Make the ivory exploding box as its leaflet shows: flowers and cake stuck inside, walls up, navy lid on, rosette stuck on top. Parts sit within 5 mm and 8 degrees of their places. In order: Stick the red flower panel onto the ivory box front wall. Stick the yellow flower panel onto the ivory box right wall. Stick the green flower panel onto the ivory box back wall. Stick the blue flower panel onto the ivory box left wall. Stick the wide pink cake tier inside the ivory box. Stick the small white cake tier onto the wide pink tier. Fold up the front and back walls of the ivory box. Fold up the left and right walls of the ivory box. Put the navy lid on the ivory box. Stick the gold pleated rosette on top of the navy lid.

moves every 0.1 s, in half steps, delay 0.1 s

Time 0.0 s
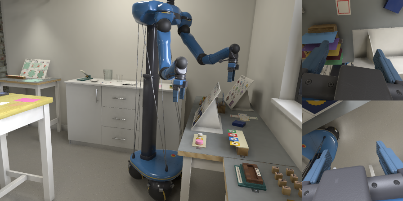C513 R541580605500600500453500412094e523547679 L645556680500600500453500412094e604521745

hold
R500494500 L500494500
R500482500e500482500 L500480500e500482500
R500468500e499466502 L500468500e500468500
R499468502e499464502 L499468502e499466502
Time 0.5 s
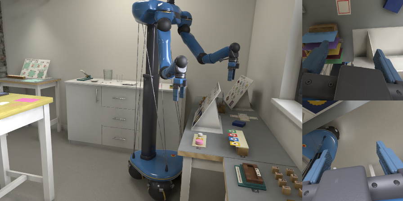C513 R541577605500600500453500412094e523545679 L645553680500600500453500412094e604519744

R499480502e499478502 L499480502e499480502
hold
L500500500
hold
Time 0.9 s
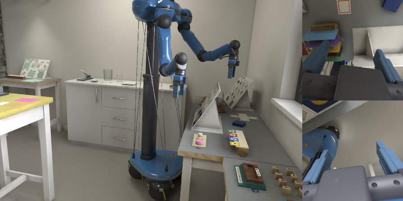C513 R541574605500600500453500412094e523540679 L644550680500600500453500412094e604514745

hold
hold
B501498498
B503493491
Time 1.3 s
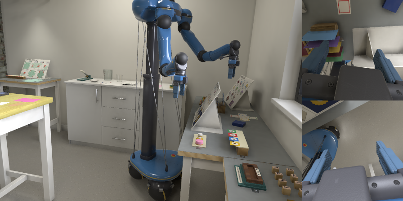C513 R541574605500600500453500412094e523540679 L645550680500600500453500412094e604514745

B507486480
B511477469
B514469459
B517462450
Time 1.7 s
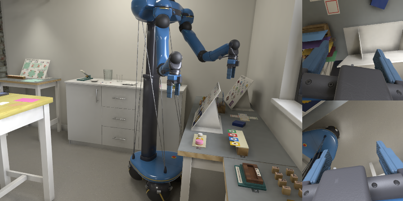C513 R529573597500600499446499416094e518540672 L638550664500600499446499416094e602514733

B520456441
B521451435
B522448430
B523445425
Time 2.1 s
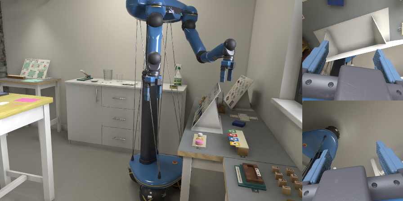C513 R494574575500600500431500427094e499540654 L614550621500600500432500427094e593514699

B524444424
B524443424
B524443424
B522446428
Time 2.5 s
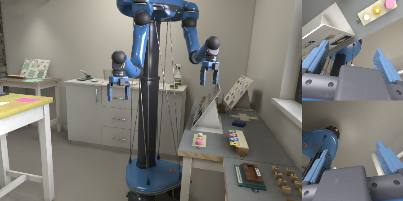C513 R447574560500600500416500445094e471540636 L574550576500600500416500445094e572514658

B521450432
B520455439
B518461446
B515467455
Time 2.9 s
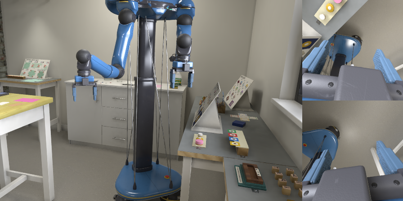C513 R404574557500600500407500463094e441540625 L531550546500600500407500463094e546514626

B512474465
B509482475
B505491486
hold
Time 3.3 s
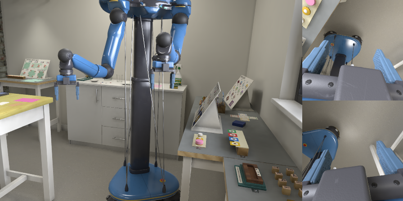C513 R383574558500600500404500473094e425540623 L509550535501600500404501473094e529514611

B503500501
B507500503
B511499504
B515498504
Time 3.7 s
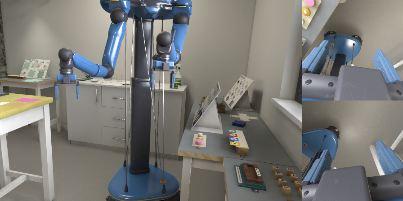C513 R385573557500600499404500472094e425540621 L511549535500600500404500472094e528514609

B519498505
B522498505
B524498506
B527498507
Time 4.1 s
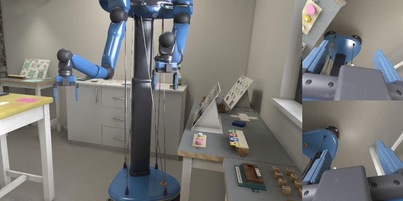C513 R387574546500600500404500471094e427540612 L514550525500600500404500471094e531514602

B529498508
B531497508
B533497509
B535497509
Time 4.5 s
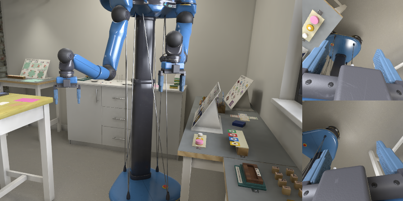C513 R394573531500600500405500469094e431540598 L521550514500600500405500469094e535514590

B535497509
B535497509
B535497509
B535497509
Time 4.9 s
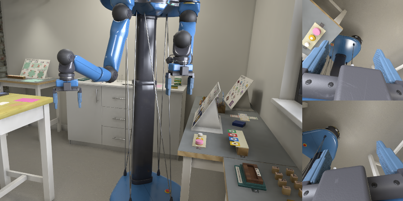C513 R401574512500600500406500466094e437540581 L528550499500600500406500466094e541514576

B533497509
B532497508
B530497508
B528497508
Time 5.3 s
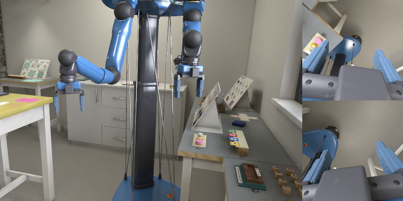C513 R408574496500600500407500464094e442540565 L536550485500600500407500463094e546514563

B526498507
B523498505
B519498505
B516499505
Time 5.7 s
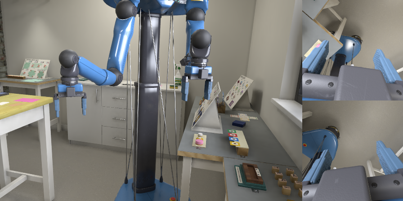C513 R414574483500600500408500462094e447540553 L542550475500600500408500462094e551514553

B513499503
B509499502
B505499501
hold
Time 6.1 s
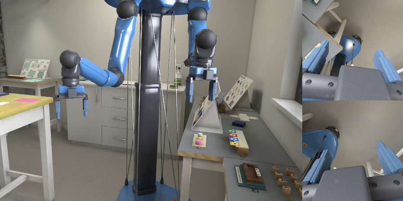C513 R417574477500600500408500461094e449540547 L545550471500600500408500461094e554514548

hold
hold
hold
hold
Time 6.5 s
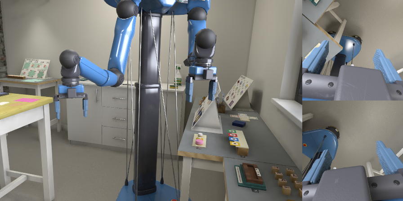C513 R417574478500600500408500461094e449540546 L545550471500600500408500461094e554514547

hold
E505500
E523502
E552504
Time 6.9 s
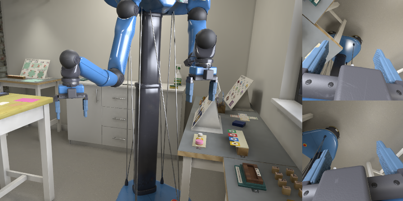C513 R417574477500600500408500461094e449540546 L545550471500600500408500461094e554514547

E585507
E614509
E633511
E640511
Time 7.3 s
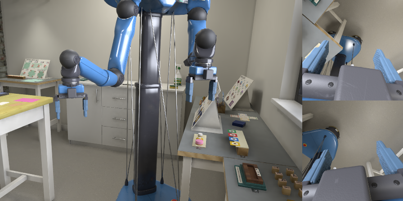C513 R417574478500600500408500461094e449540546 L545550471500600500408500461094e554514547

E633511
E615509
E586507
E552504
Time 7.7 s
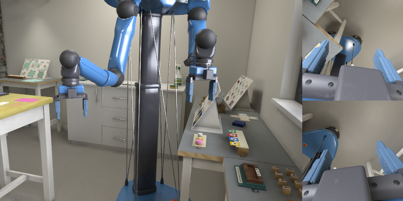C513 R417574477500600500408500461094e449540546 L545550471500600500408500461094e554514547

hold
hold
hold
hold
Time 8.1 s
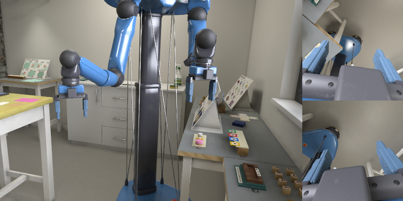C513 R417574477500600500408500461094e449540546 L545550471500600500408500461094e554514547

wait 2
L514510518494494501461
L527524536487488502500
L542536552485486501500
L551542564483484502500
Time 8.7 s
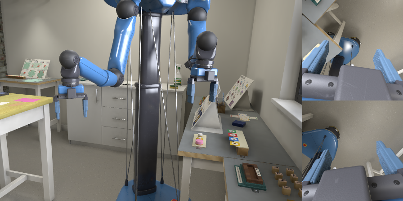C513 R417574477500600500408500461094e449540546 L548553475500600495410498457094e555520553

L554548571490482503500
L555548573496480502500
L557548572503476501500
L556548575507474501500
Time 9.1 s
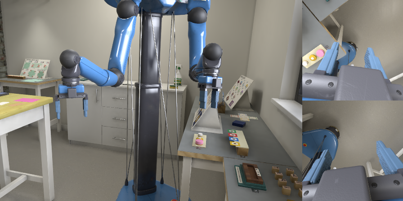C513 R417573478500600500408500461094e449540546 L560563490499599487417492445055e561534572

L556548575509474500500
L556548575507476501500
L556548575507476501500
L555548577507476501500
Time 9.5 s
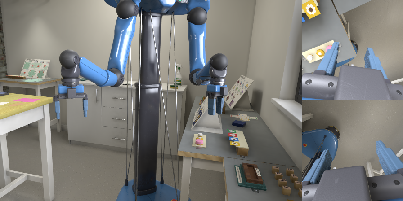C513 R417574477500600500408500461094e449540546 L572573506500600491429494430055e564541587

L555548577507476501500
L556546575509474500500
L555546573509474500500
L555548573505476502500
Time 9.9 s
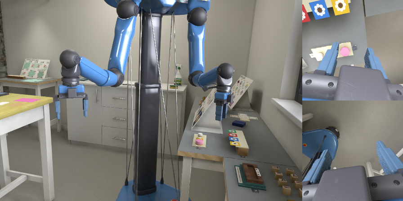C513 R417574478500600500408500461094e449540546 L585584524500600497444498417055e565544600

L555548573503476501500
L555546573502478499500
L552546572501478497500
L548544568499476498500
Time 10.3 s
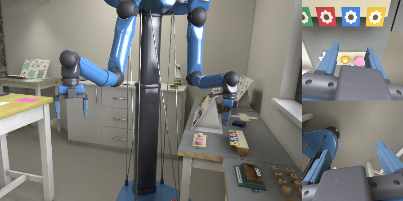C513 R417574477500600500408500461094e449540546 L597595540499600500460500408055e563545611

L538534552500480500500
L527522536502486499500
L514512518
hold
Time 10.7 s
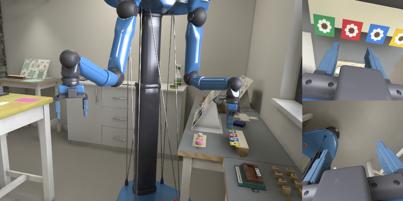C513 R417574478500600500408500461094e449540546 L606603552499600500475500403055e560545617

hold
L502498499500498500500
hold
hold
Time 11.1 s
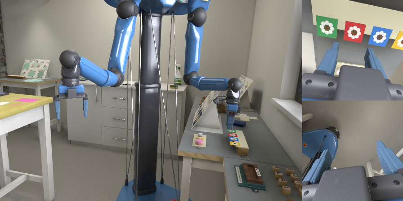C513 R417574477500600500408500461094e449540546 L606603552500600500476500403055e560545617

L503518501
L504536500
L503542501
L503538501
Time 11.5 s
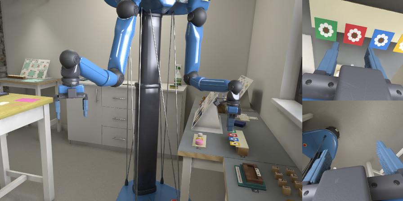C513 R417574478500600500408500461094e449540546 L607607552500600500476500403055e560545617

L501530502
L500520500
hold
L500502500
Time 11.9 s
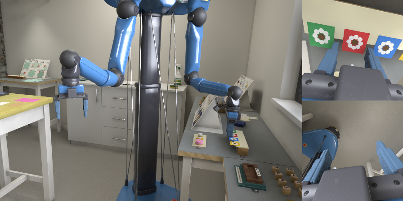C513 R417574478500600500408500461094e449540546 L607614553500600501476500403055e560545616

L500500500500500500488
hold
hold
hold
hold
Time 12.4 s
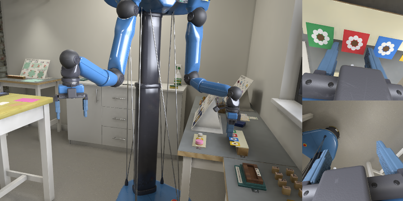C513 R417574478500600500408500461094e449540546 L607614552500600501476500403051e561545616

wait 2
L500498500500500500496
hold
L500500500
hold
L501496502
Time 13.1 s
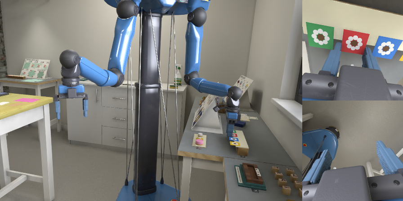C513 R417574478500600500408500461094e450540546 L607614552500600501476500403045e561545616

L501474502
L502452504
L508450512499492498500
L516456519496484497500
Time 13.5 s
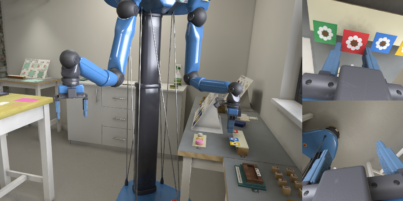C513 R417574477500600500408500461094e449540546 L608607553500600500477500403045e560545617

L523460524496474497500
L529460526495468496500
L532460531494464496500
L533460535494464496500
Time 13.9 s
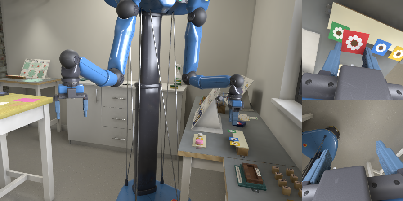C513 R417574478500600500408500461094e449540546 L613598558503600496498496400045e558545619

L535460534495464494500
L535460534495464494500
L533462535495464496500
L533462535495464496500
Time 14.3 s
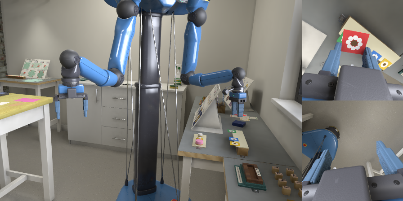C513 R417574478500600500408500461094e449540546 L621589566508599493525491404045e555545620

L534462536495464494500
L534464541493464495500
L533468544494464496500
L533470546495464496500
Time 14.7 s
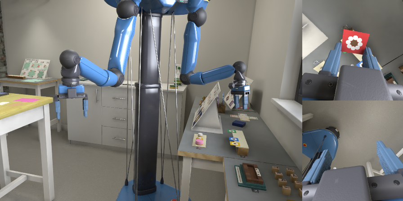C513 R417574477500600500408500461094e449540546 L628581575514599491551485415045e554545620

L533474548495464496500
L534478552495464496500
L534480557496464497500
L531482561497464499500
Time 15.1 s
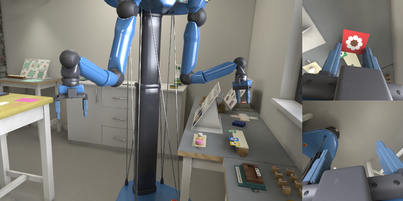C513 R417574478500600500408500461094e449540546 L636575586519598491572480433045e554545618

L531486565497464504500
L531488570498464505500
L531492574501464506500
L531496578501464506500
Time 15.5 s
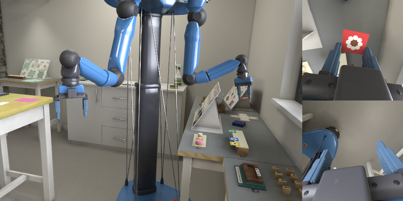C513 R417574478500600500408500461094e449540546 L642572601518598494588481456045e558545616

L530498581499464507500
L529502584499464507500
L528504587501464506500
L529506588500464504500
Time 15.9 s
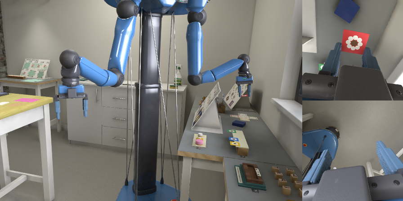C513 R417574477500600500408500461094e449540546 L649572620514599498597486483045e566545615

L529506588498464505500
L529506588499464507500
L528508587501464506500
L528508585501464506500
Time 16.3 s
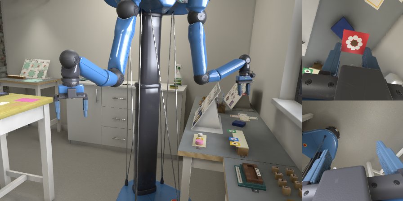C513 R417574478500600500408500461094e449540546 L655574639509600500599491511045e576544619

L526510581498464505500
L523512576498464505500
L522514570501464506500
L521516563501464506500
